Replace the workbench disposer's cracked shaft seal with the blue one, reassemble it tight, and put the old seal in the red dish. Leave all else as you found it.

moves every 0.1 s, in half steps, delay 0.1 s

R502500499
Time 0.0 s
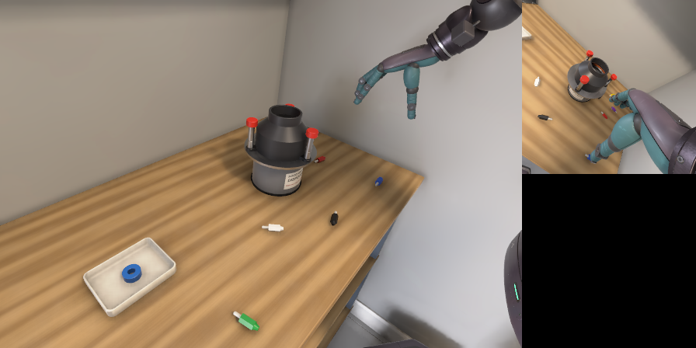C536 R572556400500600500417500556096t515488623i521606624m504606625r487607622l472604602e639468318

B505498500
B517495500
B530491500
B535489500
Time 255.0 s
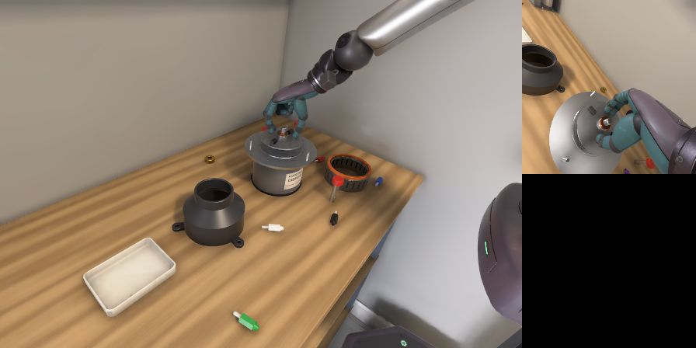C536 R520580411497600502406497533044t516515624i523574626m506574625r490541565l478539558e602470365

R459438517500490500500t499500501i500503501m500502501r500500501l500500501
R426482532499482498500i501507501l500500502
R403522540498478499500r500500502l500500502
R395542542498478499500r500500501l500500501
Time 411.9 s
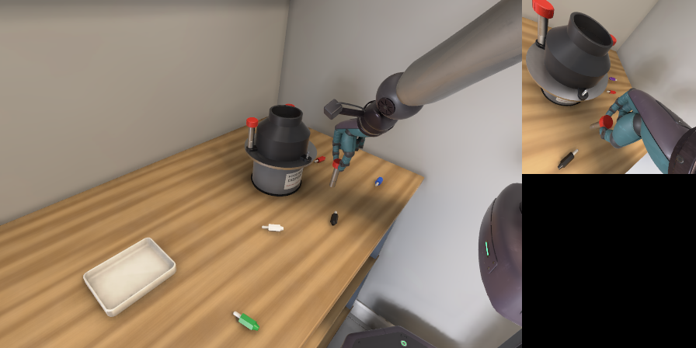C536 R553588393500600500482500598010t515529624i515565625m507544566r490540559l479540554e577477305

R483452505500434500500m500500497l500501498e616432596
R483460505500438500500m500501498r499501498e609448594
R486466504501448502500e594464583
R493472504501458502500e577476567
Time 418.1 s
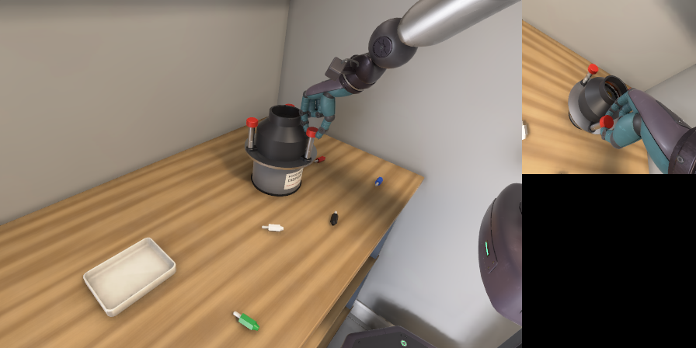C536 R535572397499600500439500579011t514529624i515565625m507545563r490543555l478542550e597463325

R502502499501576498500
R502500499501596498500e391592384
R502500499502614499500
R502500499502620499500
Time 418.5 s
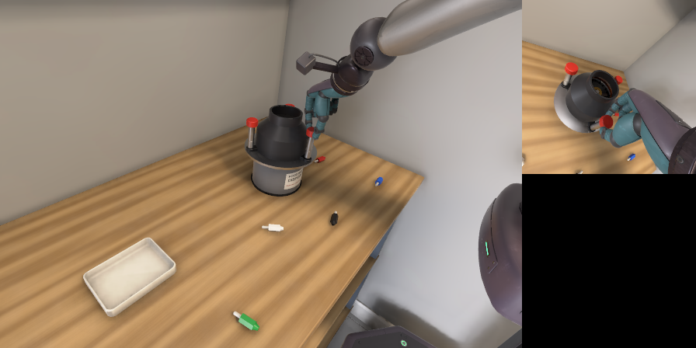C536 R535572397499600499484500599011t515529624i515565625m507545563r490543555l478542550e582474306

R502500499499622498500
R502500499499624498500
R502500499498624499500
R504502499498624499500
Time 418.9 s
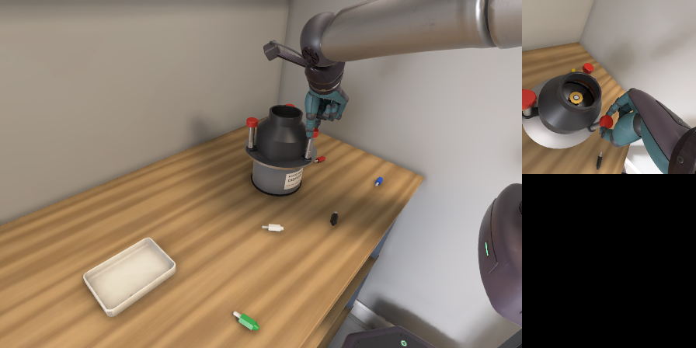C536 R535572397499600500555500583011t515530624i515566625m507545563r490543555l478542550e563494298

R504502499498622499500
R503500497498620499500
R503500497498588499500
R503500497498548499500
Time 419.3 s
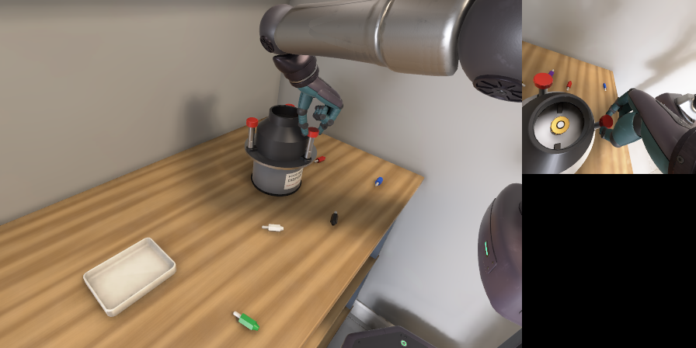C536 R535572397499600501597501523011t516530624i515566625m507545563r490543555l478542550e551506310

hold
hold
hold
R502502499498494501500t500510497i501490497
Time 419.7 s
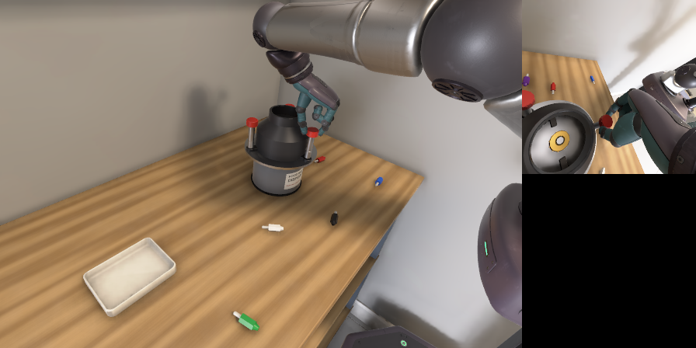C536 R535572397500600501600500502011t517530624i515566625m507545563r490543555l478542550e549508316

R502500499498482501500t500502500i500498500
R504500499498448501500t500498500i500502500
R504500499500412500500t500496500i501504500
R503500497500386500500t499493500i500505500m500500502r500499502l500499501e549452411
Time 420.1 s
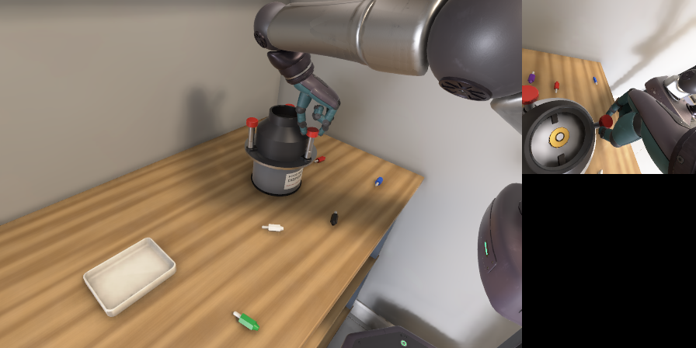C536 R535573397499600500599501513012t517528625i515567625m507545563r490543555l478542550e550507313

R502496499501376498500i500505500m500499505r500497503l501497503
R502496501501374498500t499496500i500502500m500500506r500500505l500499504
R502496501501376498500t499499500m500500506r500499504l501498504
R504498501502376499500i500499500m500500506r500500507l501499505
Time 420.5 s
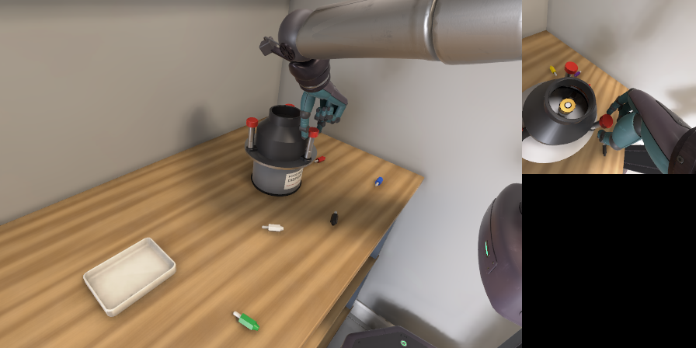C536 R535573396499600500565501576021t516522625i515572625m507544567r490541558l478540553e560496299

R504498499502376499500r500499505l501499504
R504500501502374499500m500499503r500500504l500500503
R504500501500380500500r500500502
R502498501501402502500l500500501
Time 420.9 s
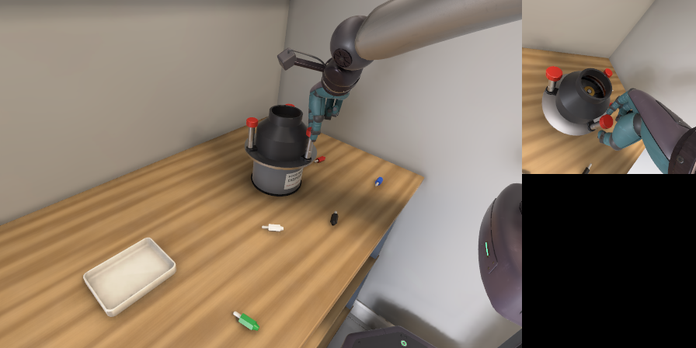C536 R535573396500600499495501600021t516522625i515572625m507544573r490540565l479539558e578477303

R500494500501426502500
R499494498502444501500e568464579
R502496499502450501500
R504498501501452502500e556480574
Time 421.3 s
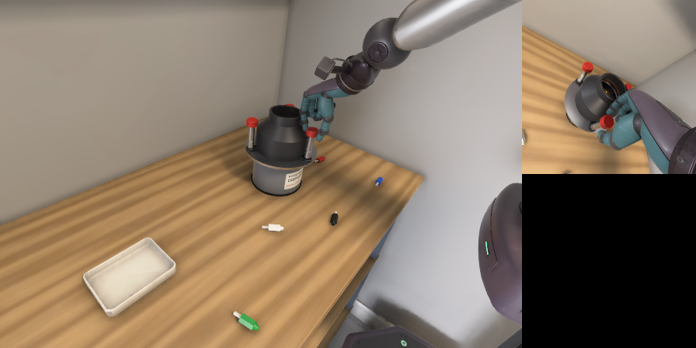C536 R535573396501600500446501584020t515522625i515572625m507543574r490540566l478539559e595464323

R504498501499454502500
R502496501500454500500
R502496499500454500500e545496561
R502496499500454500500
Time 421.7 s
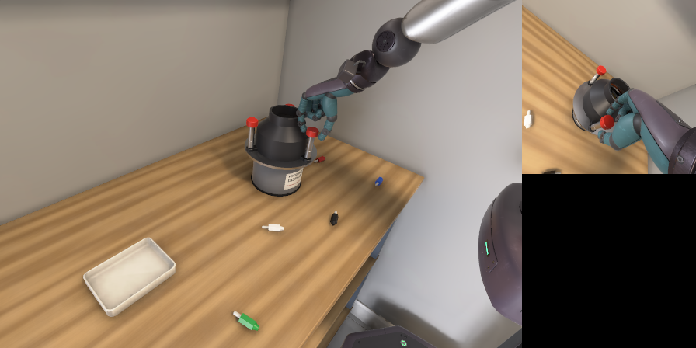C536 R535573396500600500424500565020t515522625i515572625m507543574r490540566l478539559e605461336

R502496499501454502500
R502498499500448500500e526504551
R502498501500428500500
R502498499498406501500e508516570
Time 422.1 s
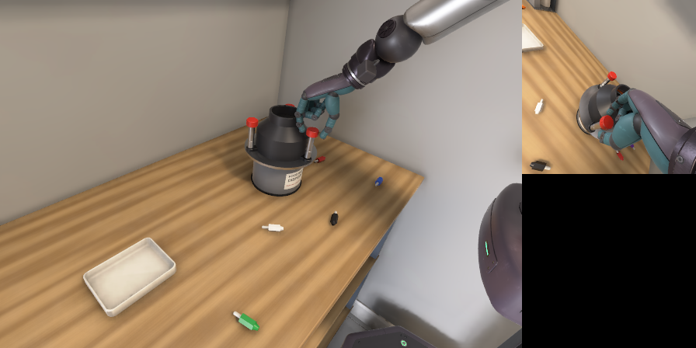C536 R535572396500600500409500541020t515522625i515572625m507543574r490540566l478539559e611461345

R502498501499390502500
R502498499499380502500
R504498501501378502500
R504500501500376500500
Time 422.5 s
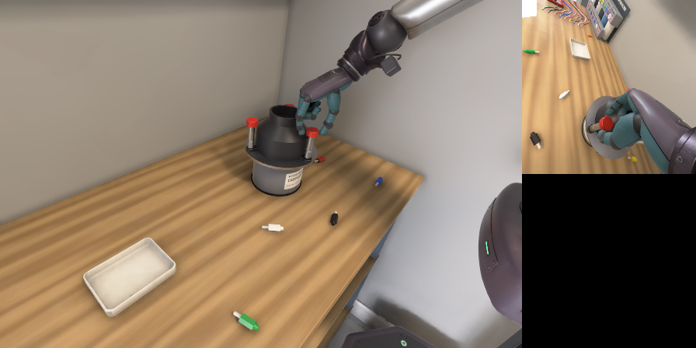C536 R535572396500600500402500479020t515522625i515572625m507543574r490540566l478539559e611465359

R506500500500376500500
R504500501499382498500
R504500501499420498500
R504500499499460498500
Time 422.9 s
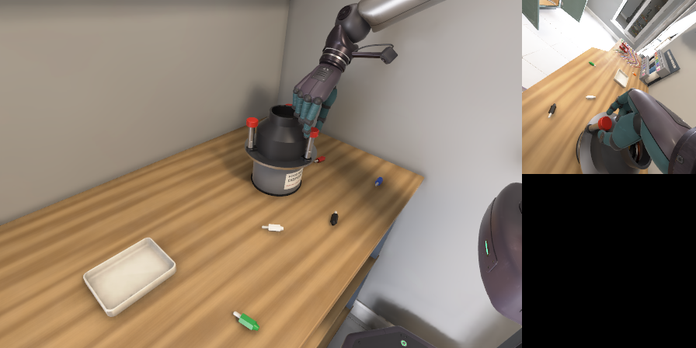C536 R535572397499600500444500417020t515522625i515572625m507543574r490540566l478539559e605474373

R503500497
hold
hold
hold
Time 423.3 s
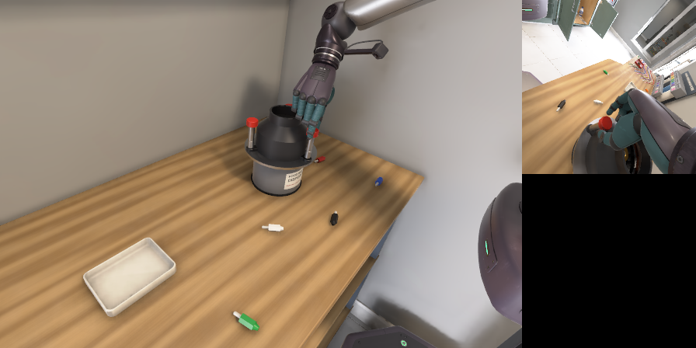C536 R535572396500600500459500409020t515522625i515572625m507543574r490540566l478539559e603476376

hold
Rt499512500i500489500
R502500499500502500500
Rt500503500i500496500
R502500499500506500500t501505498i501497498r500500499
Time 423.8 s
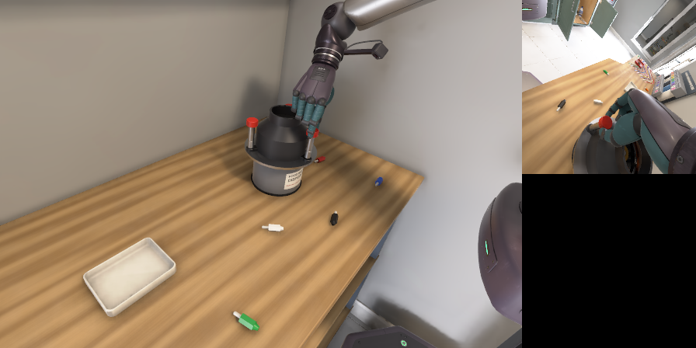C536 R535572397500600500458500409012t515527625i515565626m507543574r490540566l478539559e603476376

R502500499500514500500t502512496i502490496m500500497r500500497l501501498
R502498501500530500500t502517495i502485495
R502498499500564500500m500500497r500500497l501501497
R502498499500598500500t502517495i502484495m500500497r500500497
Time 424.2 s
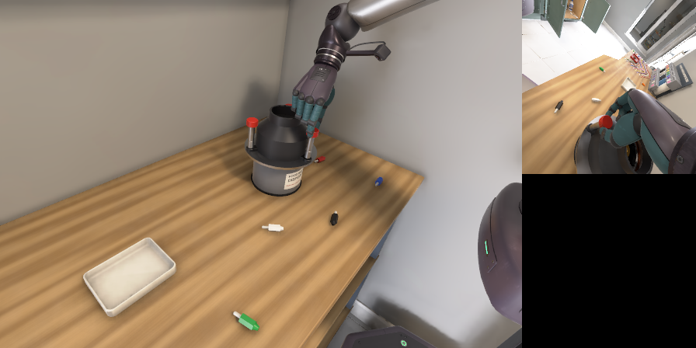C536 R535572397500600500448500415011t515529624i516565625m507543571r490540563l479540557e604475375

R502498499500622500500m500500497l500500498
R502498499501630502500m500500497r500500497l500500498
R502498499502632501500m500500497l500500498
R502498499502628499500
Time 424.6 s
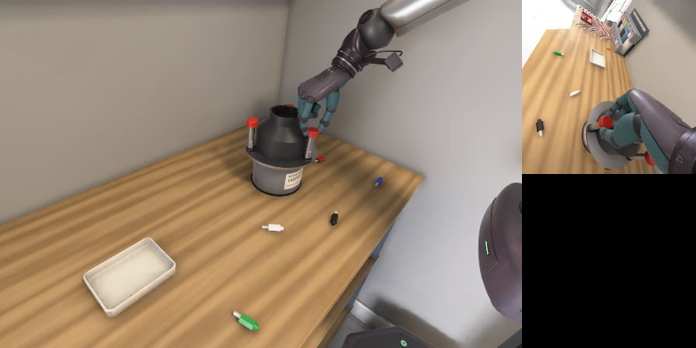C536 R535572397500600500404500472011t515528624i516565625m507543568r490540560l479540555e610467363

R502498499502608499500m500500497r500501497l500501498
R502498499501582502500
R502498499502566501500
R502498499502560499500m500501498r500501499l500501498
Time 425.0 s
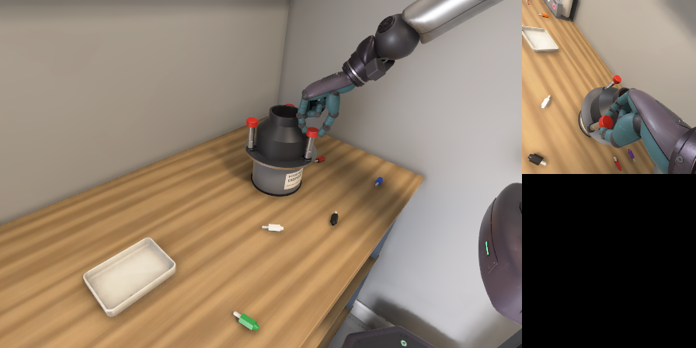C536 R535572397500600500406500535010t515529624i516565625m507544565r490541557l478541552e612462349

R502498499502556499500
R502498499500550500500e461500438
R502498499500548500500m500501499r499501499
R502498499500546500500e452508434
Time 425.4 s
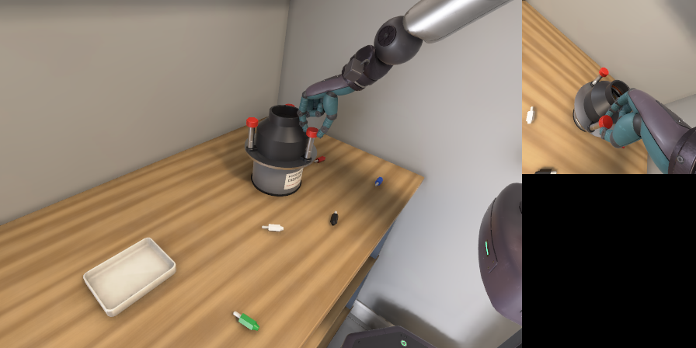C536 R535572397500600500423500564011t515529624i516565625m507545563r490542557l478542551e606461338

R502498499500546500500
R502498499500548500500e449518431
R502498499500560500500
R502498499500578500500e417546395
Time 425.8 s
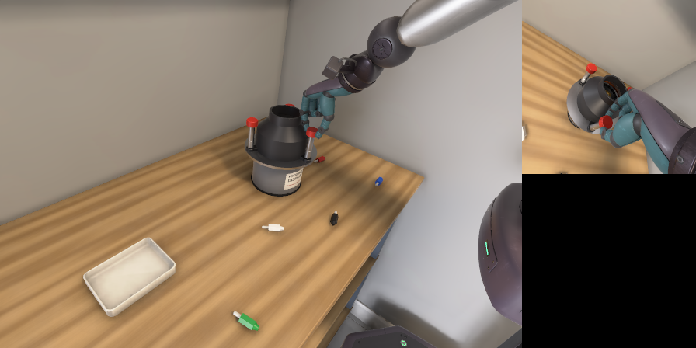C536 R535572397500600500444500583011t515529624i516565625m507545562r490542556l478542551e598463326

R502498499502592499500
R502496499502608499500
R502496499502622501500
R502496499502630501500
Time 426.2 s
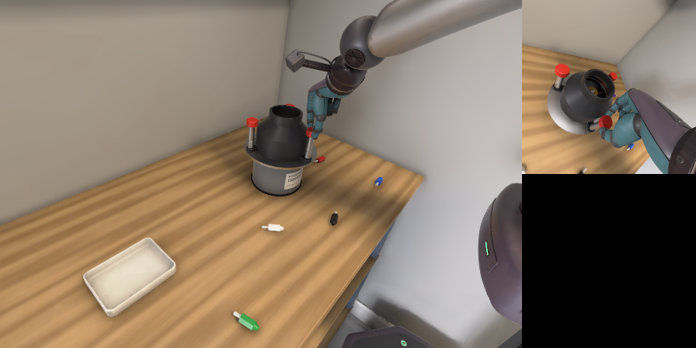C536 R535572397500600500500500600011t515529624i516565625m507545562r490542556l478542551e582473307

R502498499501632502500
R502498501500632500500
R502498501498632501500
R502498501498634501500
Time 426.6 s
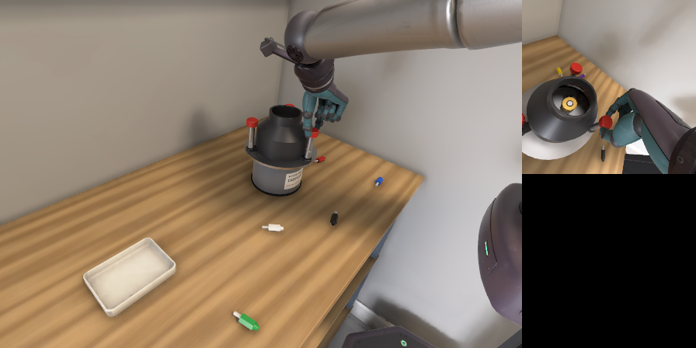C536 R535572397500600501573499569011t515529624i516565625m507545562r490542556l478542551e562493301

R502498501498626501500
R502498499498588501500
hold
R502498499497512503500
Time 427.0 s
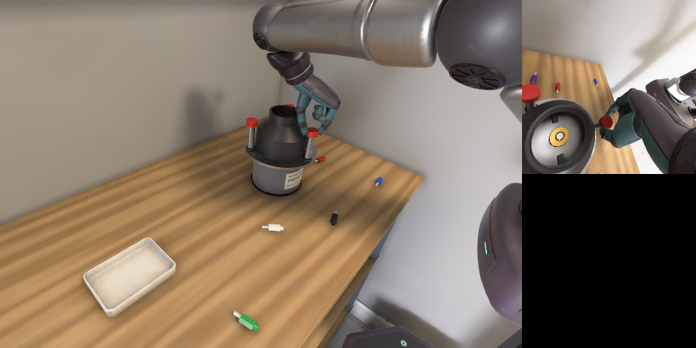C536 R535572397501600501600499508011t515529624i516565625m507545562r490542556l478542551e551505314

hold
hold
R502498501498494501500t501512497i501488497
R502498501498482501500t500504499i500496499
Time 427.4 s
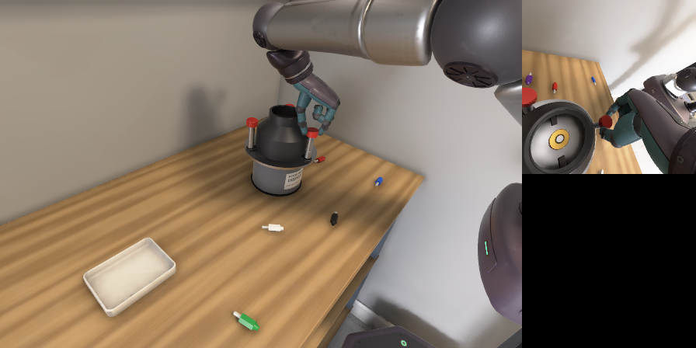C536 R535572397500600501600500506011t515529624i516565625m507545562r490542556l478542551e550505316

R502498501499448502500t500499500i500501500
R502498499501412502500t500497500i501503500
R504498499501388502500t500495500i501504500
R504498499500378500500
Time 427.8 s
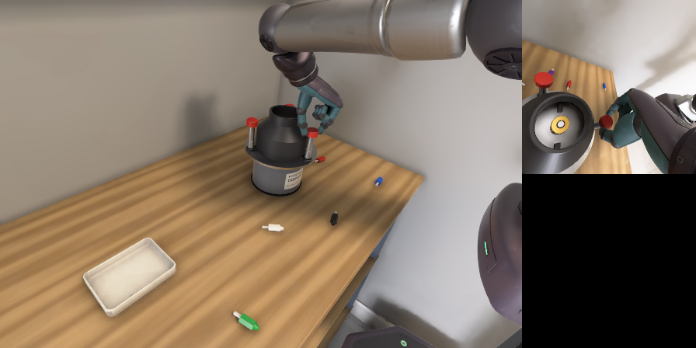C536 R535572397499600500591500540015t515527624i515569625m507545562r490542556l478542551e553501310

R505498503502376499500
R503498503502376499500t500498500m500499505r500498503l500499501
R502500501502376499500m500499506r500498506l501498505
R502500499502378499500i499500500r500498506l500498504
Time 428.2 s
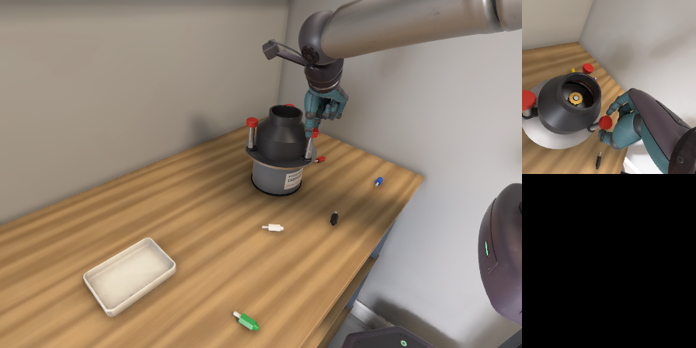C536 R535572397500600500539500592019t515524624i516571625m507545565r490541557l478541551e567487301

R504500499500378500500t500499500m499500506r500500503l501499506
R504502499500384500500m499500505r500500502
R504498499501404502500i500501500m500500502r500500502l501500504
R502496499502428501500m500500502l500500502e579452589
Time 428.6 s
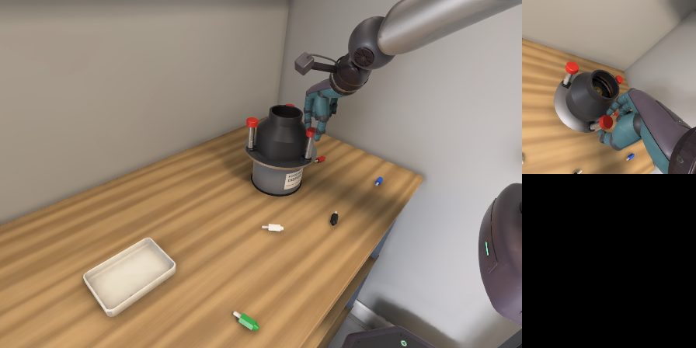C536 R535573397501600499467501594020t515523624i515571625m506544572r490540563l479539558e586469312

R502496499501446502500m500500502r500500502e562470573
R502498499501452502500r500500502l500500501
R504498501501454502500e555484570
R502496501501456502500m500500501
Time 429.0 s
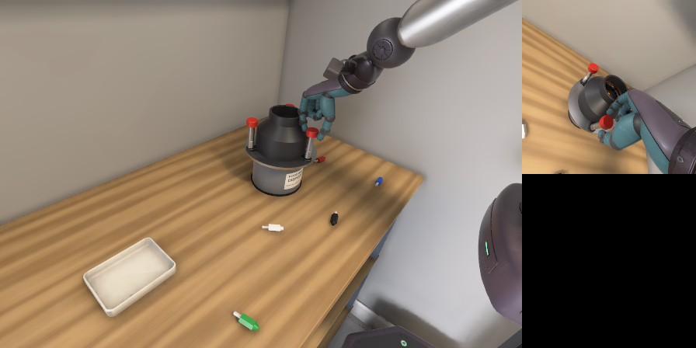C536 R535573397500600500437500577020t515522624i515571625m506544573r490540565l478539559e598463327

R502496501500456500500e548492566
R502498501500456500500e543496563
R502498499500454500500e537500555
R502498499499454502500
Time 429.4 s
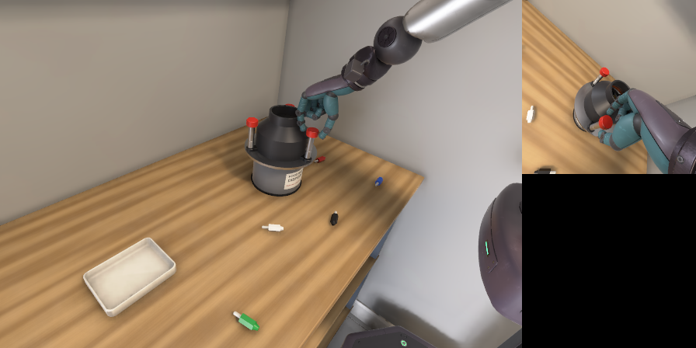C536 R535572397500600500418500557020t515522624i515572625m506544574r490540566l478539560e607461339

R502498499498450501500e525504547
R502498499500432500500
R502498499501410502500
R502498501501392502500
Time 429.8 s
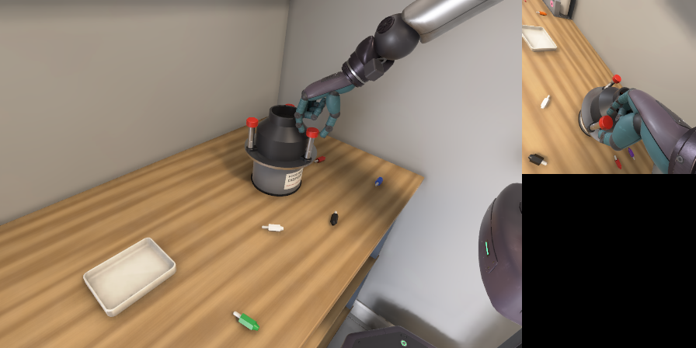C536 R535572397501600500403501525020t515522624i515572625m506544574r490540566l478539560e612462348

R502498501499382502500
R502498501500378500500
R504500501500378500500e466548585
R506500500500378500500
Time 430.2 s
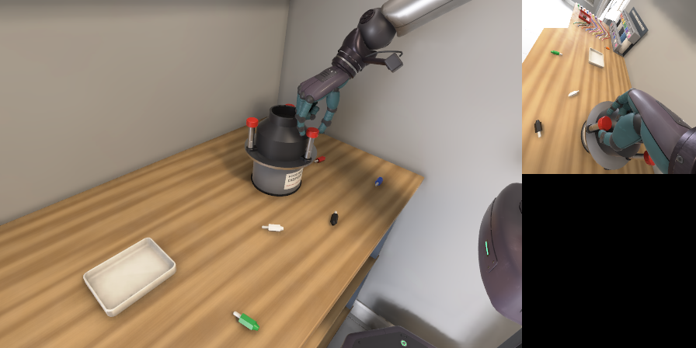C536 R535572397500600501411500455020t515522624i515572625m506544574r490540566l478539560e612467364

R506502498499380498500
R504502499499412498500
R502502499499452498500
hold
